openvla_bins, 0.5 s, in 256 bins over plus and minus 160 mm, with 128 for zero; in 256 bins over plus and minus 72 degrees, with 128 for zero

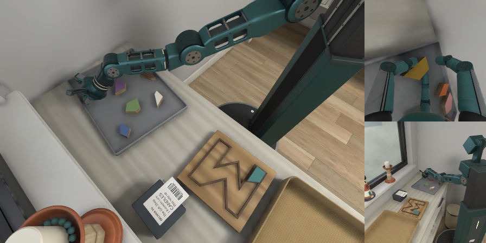R -401 -139 800, -67 -10 73, 22 -97 7, 42, tips 0 -28 153, 29 17 152, -23 13 152. Base. Camera 677, 0 -47 -88

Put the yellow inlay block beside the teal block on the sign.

128 125 122 128 128 128 46 128 130 127 128 128 128 128 128 128 128 128 128
